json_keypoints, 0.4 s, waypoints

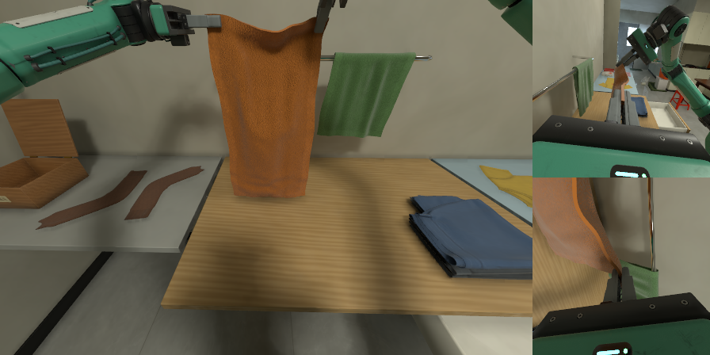R 687 -123 1329, 71 0 -71, 71 0 71, 3. L 687 117 1333, -1 -100 0, -100 1 -8, 3. Base. Head 0 34. Camera 144 1 1269, 82 0 -57, 0 -100 0
{"right": {"points": [602.5, -122.3, 1413.5, 679.3, -122.6, 1320.5, 695.7, -122.7, 1336.9]}, "left": {"points": [688.1, 236.9, 1332.6, 675.0, 117.1, 1331.5, 698.3, 116.8, 1333.5]}, "base": [0.0, 0.0, 0.000], "head": [0.002, 0.600]}

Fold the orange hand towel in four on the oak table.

{"right": {"points": [602.4, -122.4, 1413.4, 679.0, -122.6, 1320.3, 695.9, -122.7, 1337.3]}, "left": {"points": [687.9, 236.9, 1332.7, 674.6, 117.1, 1331.7, 698.5, 116.8, 1333.7]}, "base": [0.0, -0.1, 0.000], "head": [0.001, 0.601]}
